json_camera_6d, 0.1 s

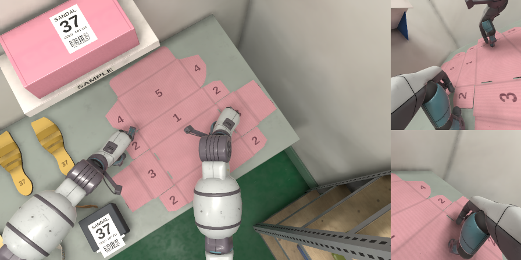R 90 -18 1264, -11 13 99, 62 -77 17, 26, tips 21 27 151, 23 92 149, 8 56 79. L -242 61 1242, 6 9 99, -40 91 -6, 27, tips 24 -26 133, 25 -91 135, 9 -55 93. Base. Camera 1245, 0 -24 -97
{"right": {"position": [0.090, -0.018, 1.264], "rotation": [-0.778, -0.628, -0.002, 0.619, -0.767, 0.166], "gripper": 0.026, "thumb": [0.021, 0.027, 0.151], "index": [0.023, 0.092, 0.149], "middle": [0.008, 0.056, 0.079]}, "left": {"position": [-0.242, 0.061, 1.242], "rotation": [0.914, 0.395, -0.092, -0.401, 0.914, -0.058], "gripper": 0.027, "thumb": [0.024, -0.026, 0.133], "index": [0.025, -0.091, 0.135], "middle": [0.009, -0.055, 0.093]}, "base": [0.000, 0.000, 0.000]}

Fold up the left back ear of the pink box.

{"right": {"position": [0.090, -0.014, 1.280], "rotation": [-0.779, -0.627, 0.002, 0.620, -0.770, 0.150], "gripper": 0.029, "thumb": [0.022, 0.023, 0.152], "index": [0.022, 0.091, 0.149], "middle": [0.008, 0.056, 0.079]}, "left": {"position": [-0.243, 0.066, 1.261], "rotation": [0.912, 0.398, -0.093, -0.405, 0.912, -0.069], "gripper": 0.027, "thumb": [0.024, -0.025, 0.133], "index": [0.024, -0.091, 0.134], "middle": [0.008, -0.055, 0.093]}, "base": [0.000, 0.000, 0.000]}
